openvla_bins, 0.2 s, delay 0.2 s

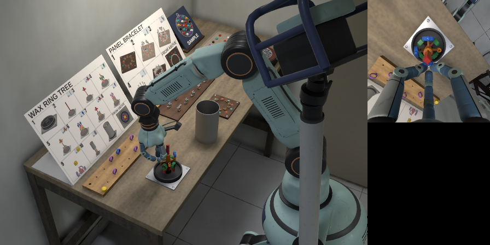R -93 118 1531, 10 73 68, -25 68 -69, 7, tips 0 -12 146, 10 6 147, -10 6 147. Base. Camera 1186, 1 -76 -65

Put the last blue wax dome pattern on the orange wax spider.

118 123 125 128 138 139 28 128 125 128 131 130 128 125 130 128 128 128 128
